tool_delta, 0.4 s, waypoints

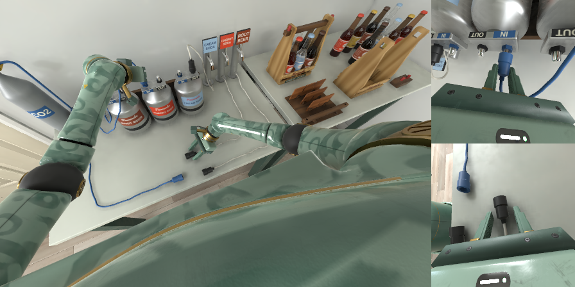R -104 673 297, -61 73 -30, -43 1 90, 44. L -294 421 518, 0 64 77, -100 0 0, 22. Base. Camera 691, 0 89 46, 100 0 0

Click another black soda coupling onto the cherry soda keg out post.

R499501500500500500460 L508499507500502500478 B500500500
